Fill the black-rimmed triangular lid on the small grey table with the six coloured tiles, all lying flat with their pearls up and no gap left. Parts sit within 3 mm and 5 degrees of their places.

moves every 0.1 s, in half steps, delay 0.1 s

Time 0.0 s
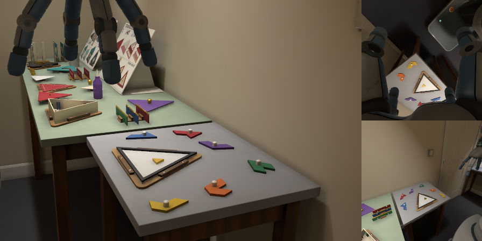C518 R469524387500600500451500587160t500407658i593500658m500593658r407500658e406467380

hold
B505500500
B517500500
B527500500
B528500500
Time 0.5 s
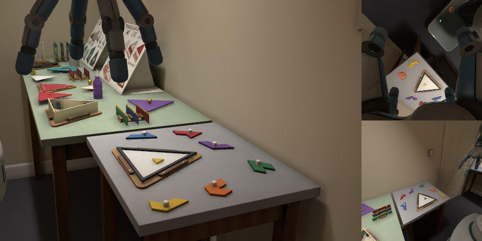C518 R475523391500600500451500587160t500407658i593500658m500593658r407500658e411467383

B519500500
hold
hold
hold
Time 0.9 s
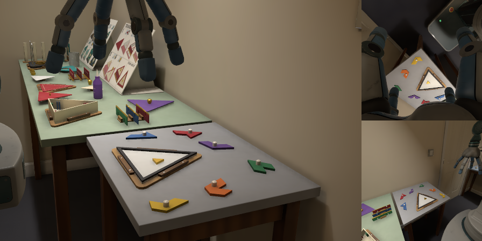C518 R479523393500600500451500587160t500407658i593500658m500593658r407500658e416467386

hold
hold
hold
R501502506t500507500i493500500m500493500r507500500e496502515
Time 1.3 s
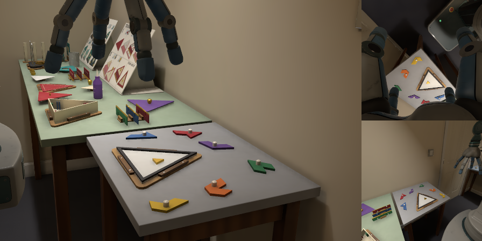C518 R479524393500600500451500587160t500407658i593500658m500593658r407500658e416467386

R500504513500498500500t500512500i488500500m500488500r512500500e490504533
R501510528500494500500t500511500i489500500m500489500r511500500e484510556
R499514540500492500500t500511499i489500499m500490499r510500499e482516572
R498520557499490502500t500511500i489500500m500489500r511500500e479522588
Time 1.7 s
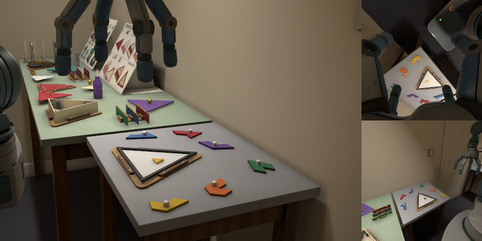C518 R479526398500600501448499586141t500421658i580500658m500580658r420500658e413469396

R497524569497490500500t500511500i489500500m500489500r511500500e475528600
R496526576498488499500t500512500i488500500m500489500r511500500e474530604
R495526580498486499500t500511500i489500500m500489500r511500500e474526589
R495528588498484499500t500512500i489500500m500489500r511500500e478518544
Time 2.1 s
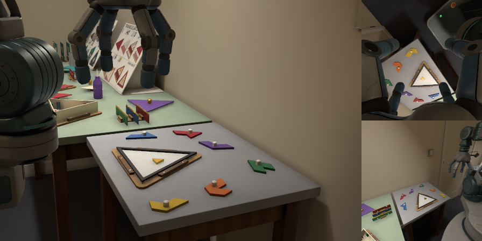C518 R480532413500600501441499581113t500436658i566500658m500567658r433500658e409474415

R491534605498482499500t500512500i489500500m500489500r511500500
R493544616500480500500t500512500i489500500m500489500r511500500
R498556623500478500500t500512500i488500500m500488500r512500500
R497560627500478500500t500512500i488500500m500488500r512500500
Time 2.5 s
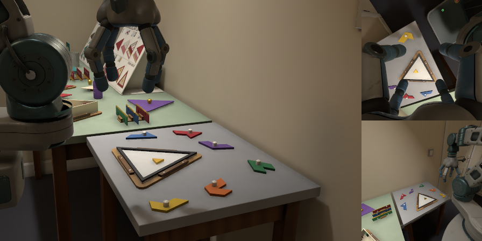C518 R479542436500600500430500572084t500451658i554500658m500554658r446500658e409475417

R495560626500478500500t500512500i488500500m500488500r512500500
R495560626501478498500t500513500i487500500m500487500r513500500
R498560626503478500500t500513500i487500500m500487500r513500500
R498560626503478500500t500513500i487500500m500487500r513500500
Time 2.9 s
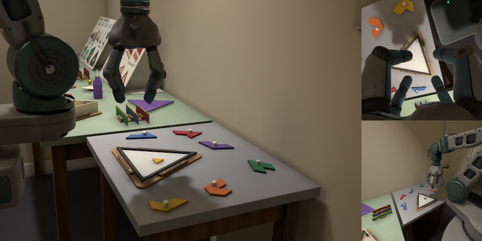C518 R478554462500600499420500560053t500467658i539500658m500539658r461500658e420470425

R497560627503478500500t500513500i487500500m500487500r513500500
R497560627503478500500t500506500i487500500m500487500r513500500
R497560627504480498500t500506499i488500499m500488499r512500499
R497560624504480498500t500507497i491500496m500491496r509500496
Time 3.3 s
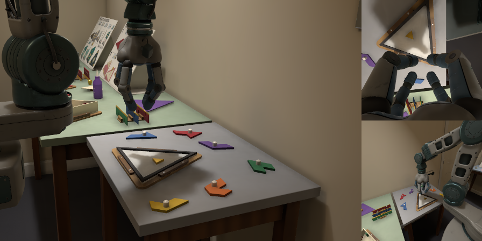C518 R478567488499600499411500547027t500478658i523500658m500524658r476500658e434467443

R496560622503480500500t500503500i496500500m500496500r504500500
R498560613503480500500t500504498i493500497m500492497r508500497
R499556598503484500500t500498501i500500501m500500501r500500501
R499550583503486500500t500503499i496500498m500496498r504500498
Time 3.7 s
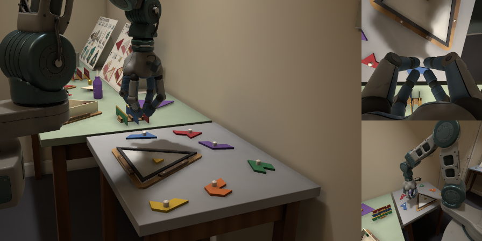C518 R477578509499600499406500535015t500483656i517500656m500517656r483500656e442470460

R500546568503488500500t500498502i502500502m500502502r498500502
R498542554503490500500t500502499i497500499m500497499r503500499
R500534538t500498501i503500502m500502502r498500502
R500526526501496498500m500502501
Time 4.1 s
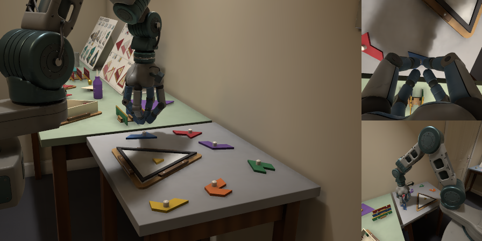C518 R477587522499600499404499527014t500483656i516500656m500517656r483500656e447476475

R500522513501498498500
R499516504
R500510500t500499500
R501506498
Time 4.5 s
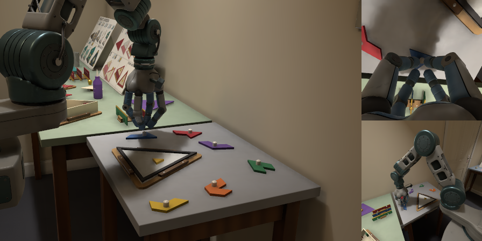C518 R477591525500600500404500526019t500481657i519500658m500519657r482500658e448478479

hold
hold
hold
R500502500
R498506499
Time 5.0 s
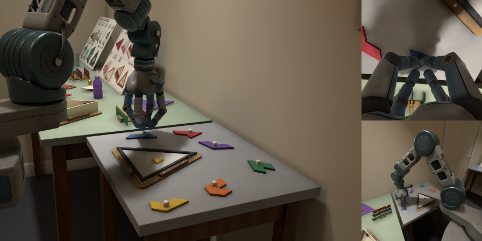C518 R477591525500600500404500526019t500481657i519500658m500519657r481500658e448478479

R498510496
R498510496
R500510497
R500512500
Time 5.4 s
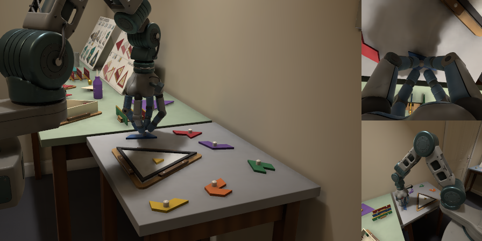C518 R477594524500600500404500526019t500481657i519500658m500519657r481500658e449479480

R500512500
R500510500
R498508499
R500506500
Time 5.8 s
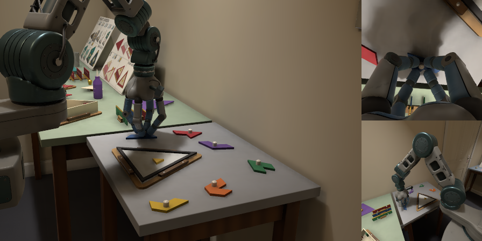C518 R477596524500600500404500526019t500481657i519500658m500519657r481500658e450480481

R500506500
R500506500
R500500500
Rr498500500
hold
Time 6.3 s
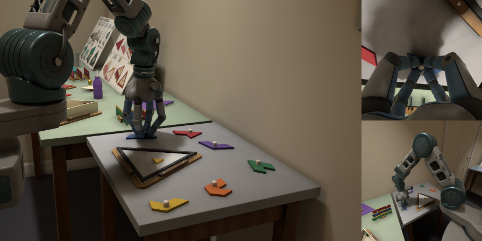C518 R477596524500600500404500526019t500481657i519500658m500519657r482500657e450480481

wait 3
Rr500500501
R500502500
hold
hold
Rt500504500m500496500r505500500
Ri499500500
R500504497500500500500t500505500m500495500r506500500
Rt500505500m500495500r506500500
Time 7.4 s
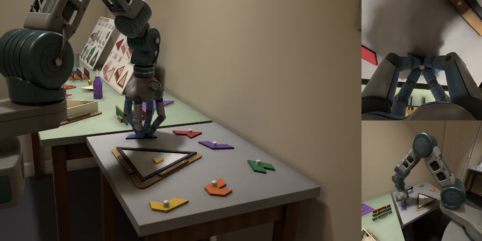C518 R477596525500600500404500526013t500484657i520500658m500516657r484500658e450480481

Rt500499500m500495500r505500500
Rt500499500m500495500r501500500
Rt500504498i495500498m500497498r504500497
Rt500507498i491500496m500493496r508500496
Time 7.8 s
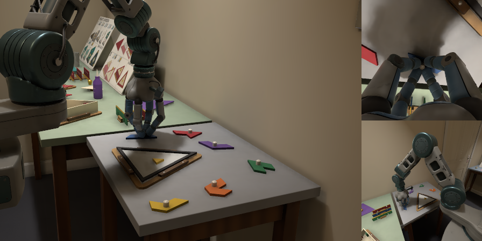C518 R477596525500600501404500526009t500484658i520500658m500512658r487500658e450480481

R500500497m500494496r508500496
R498494499t500505498
R500484497500504500500i497500498
R500470497500510500500
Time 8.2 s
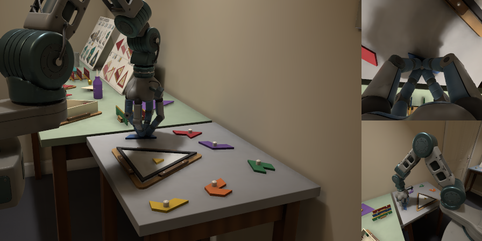C518 R477595524500600500404500527007t500486658i515500656m500512657r488500657e449479480

R499462492500522500500
R500462487500536500500
R500470480500552500500
R498480473500568500500
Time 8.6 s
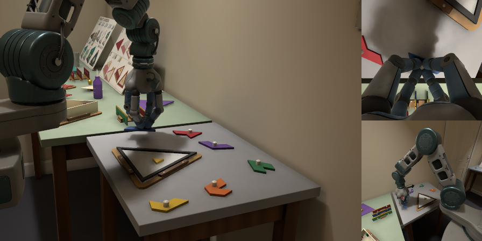C518 R477588522501600501411500545007t500486658i515500656m500512657r488500657e446475475

R498490468500584500500
R496498463499598502500
R496500459499606502500
R498500458500612500500
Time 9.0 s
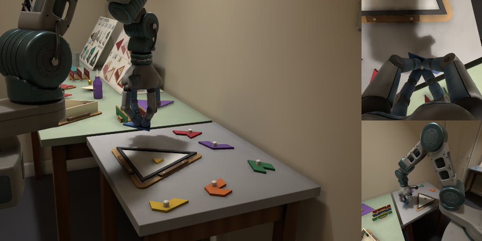C518 R476586515500600500455500590007t500486658i515500656m500512657r488500657e443473471

R496500456500614500500i497501500m499494497r506501497
R496500456499614502500i497501500m499494497r506501497
R496500456499614502500t500505497i497501499m499494497r506501497
R498500458500614500500i497501499m499494497r506501497
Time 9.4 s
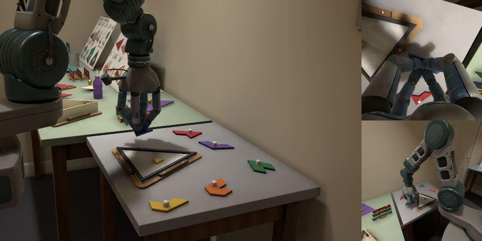C518 R475586507500600500526500597007t500486658i515500656m500512657r488500657e440471468

R498500458498614499500i497501498r506501496
R496500456497614500500i497501499m499494497r506501497
R495500458499612502500i497501499m499494497r506501497
R496500459500608500500i497501499m499493497r506502498
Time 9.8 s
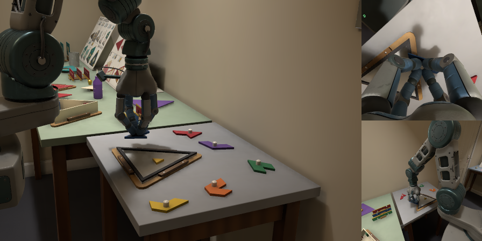C518 R474586497500600499593500537007t500487657i515500656m500512657r489500657e435469464

R498500463500598500500i497502498m499493496r506502497
R498504468500586500500i497502498m499493497r506502497
R498506473500570500500i497502498m499494497r506502497
R499508479498554499500i497502498m499494497r506502497
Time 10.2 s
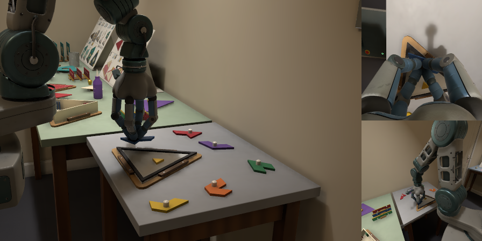C518 R474587490500600500597500477006t500487657i515500656m500512657r489500657e433469463

R498508486497536500500i497502498m499494496r506502497
R499508492500520500500i497502499m499494497r506502497
R501504496500510500500i497502499m499494497r506502497
Ri497502499m499494497r506502497
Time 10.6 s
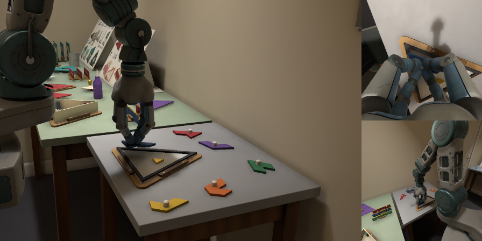C518 R473588487500600499586500449006t500487657i515500656m500512657r489500657e432469463

Ri497502499m499493497r506502497
Ri497502498m499493497r506502497
Ri497502498m499494497r506502497
Ri497502498m499494497r506502497
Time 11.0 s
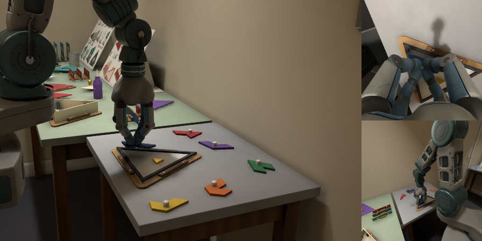C518 R473588487500600499585500448006t500487657i515500656m500512657r489500657e432469463

R501504498i497502499m499494497r506502497
R501510498t500503499
R501512496503502500500
R501508496t500502501i500500502m500497501r503500501
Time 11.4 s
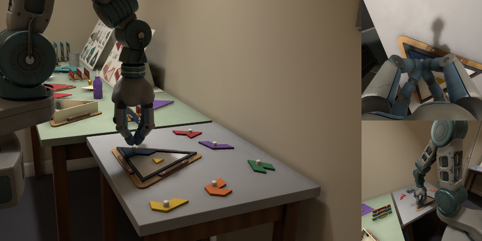C518 R474590487500600499585500448004t500488656i513500655m500511657r490500657e434469464

R501504498500500500500t500503501
R500502500i498500501m500496500r505500500
Rt500506500i496500501m500494499
Rt500506499i495500500
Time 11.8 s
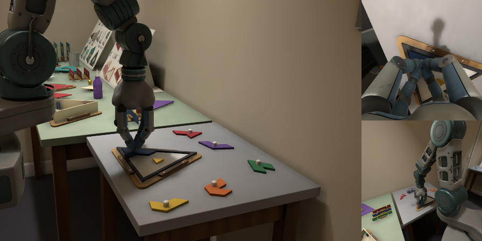C518 R474591486500600500585500448004t500488658i514500657m500511659r489500659e434469464

R500496500t500493499i505500500m500506499r493500498
R500488500t500484499i517500499m500521499r482500498
R497476500t500470500i523500499m500528499r472500499
R494454501t500480499i525500500m500526499r474500500
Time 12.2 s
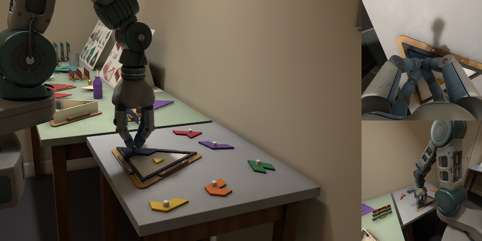C518 R474590486500600500585500448016t500483658i518500658m500517659r483500658e433469463

R489440504t500484499i517500500
R485436506r492500499
R482444506
R485464503
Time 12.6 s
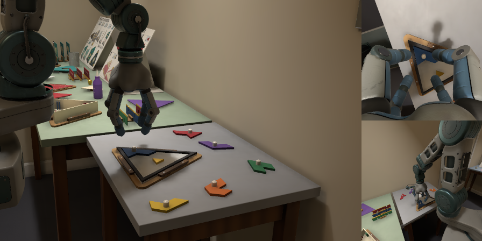C518 R471577487500600500585500448066t500458658i542500658m500543658r458500658e421467457

R490482503
hold
hold
R500500500
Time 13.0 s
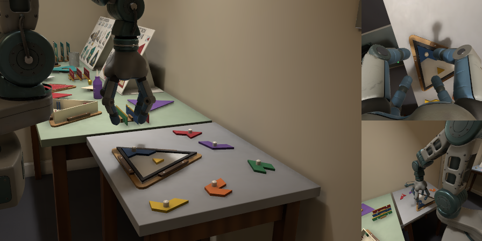C518 R469573488500600500585500448067t500457658i543500658m500543658r457500657e419467456

hold
Rt500504500i497500500m500497500r502500500
R500504500t500513500i487500500m500487500r512500500
R500512500t500513500
R505526491500492500500t500514500i487500500m500487500r512500500
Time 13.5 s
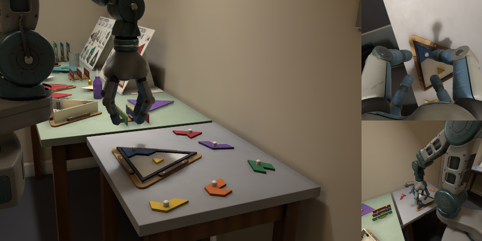C518 R469574488500600500585500448052t500465658i536500658m500536658r463500658e419467456

R510542477501482498500t500513500i487500500m500487500r512500500
R521548450500462500500t500507500i489500500m500488500r512500500
R533546422502440501500t500506499i494500499m500494499r505500500e547502486
R545534398502422501500i496500499m500496499r505500499e541502484
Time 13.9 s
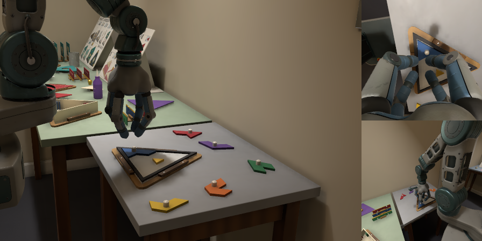C518 R474584478500600500596500472023t500479658i521500658m500521658r478500658e428467456

R550520384501410498500t500505498i495500498m500495498r504500498e534500479
R551508377501402498500t500501500i499500500m500499500r501500500e536500477
R556502371500398500500t500503499i496500498m500496498r504500498e540502475
R556504371498396499500t500498501i501500501m500501501r501500501e549508473
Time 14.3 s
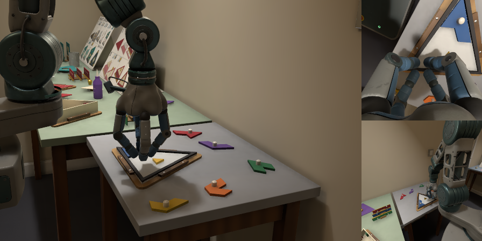C518 R484586452499600501592500539017t500482657i518500657m500518657r480500657e436468451

R556508371498396499500e560510463
R550514384498406499500t500498501e563510453
R544518402498422499500
R530516432498446499500
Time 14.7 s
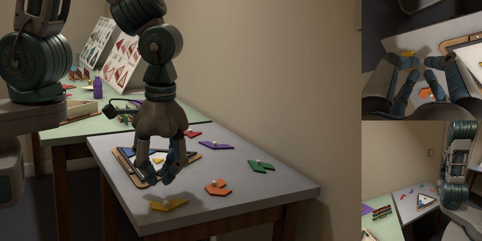C518 R493589430499600501554500584019t500481658i519500658m500519658r481500657e446469444

R515512461498468499500
R506506482498484499500
R504502495
hold
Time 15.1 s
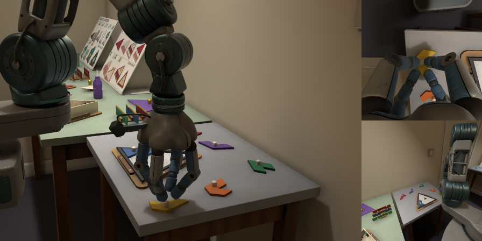C518 R496591422500600500534500594020t500481658i519500658m500519658r481500658e452471437

hold
hold
hold
R498506499
R498510499
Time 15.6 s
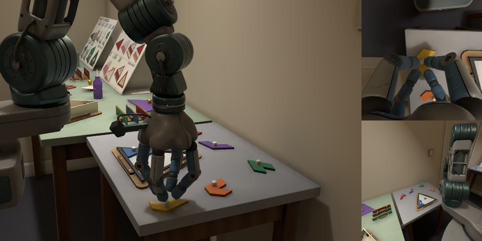C518 R496591423500600500534500594020t500481658i519500658m500519658r481500658e453471437

R498512499
R500512500
R500512500
R500510500
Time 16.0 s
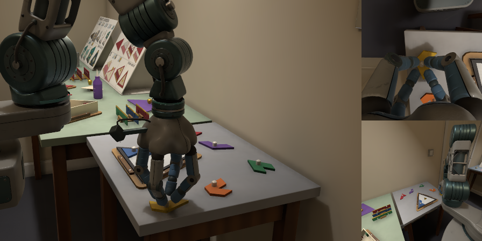C518 R496594423500600500534500594020t500481658i519500658m500519658r481500658e455472437

R500508500
R500508500
R500508500
R500508500
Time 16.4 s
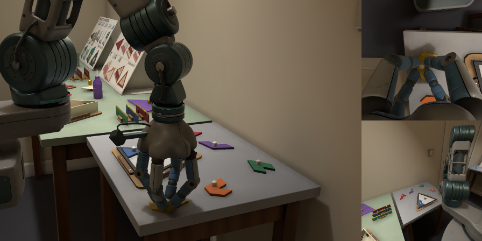C518 R496595423500600500534500594020t500481658i519500658m500519658r481500658e456472436

R500506500
R500506500
R500500500
hold
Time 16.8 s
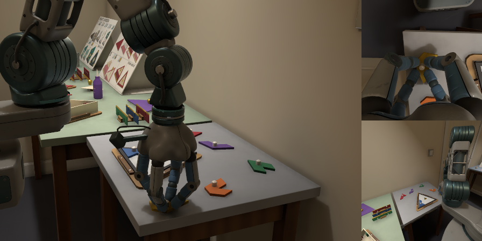C518 R496596423500600500534500594019t500481658i519500658m500519658r481500658e457472436

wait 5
R500502500
hold
hold
Rt500506500i495500500m500495500r505500500
hold
Rt500506500i494500500m500495500r505500500
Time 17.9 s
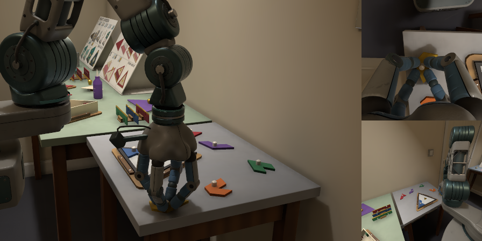C518 R496596423500600500534500594015t500484658i517500658m500517658r483500658e457472436

Rt500501500i494500500m500494500r500500499
Rt500502499i499500499m500499499r502500499
Rt500505497i495500497m500494497r507500497
R500504500t500507497i493500496m500493496r509500497
Rr507500497
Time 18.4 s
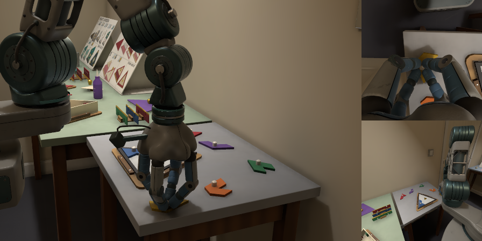C518 R496596422500600500534500594009t500487657i514500657m500514658r487500657e457472436

R499500502
R499494502t500504498
R498482506498506499500
R493468515498516499500
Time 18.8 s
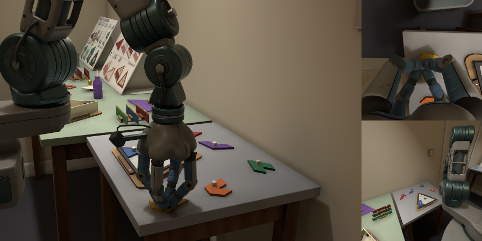C518 R496595423500600500536500593007t500488657i514500657m500514657r487500657e455472437

R486462534500538500500
R476462560500562500500
R469470582500584500500
R462482597500600500500e441496563
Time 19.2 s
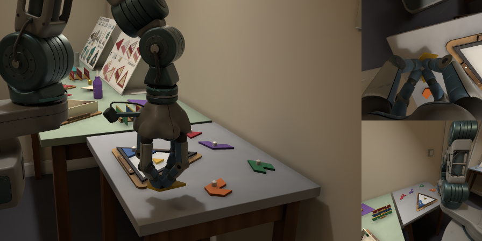C518 R493588432500600499564500577007t500488657i514500657m500514657r487500657e447470443

R457492603502610501500e446500562
R454498607502614501500
R457502606500614500500
R459504605500612500500
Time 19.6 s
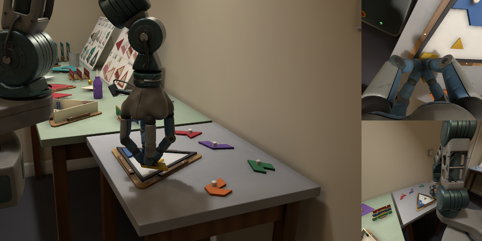C518 R484586454500600499600500509007t500488657i514500657m500514657r487500657e435469455

R462506597502602501500
R467508581502586501500
R477508558500564500500
R486506534501538498500
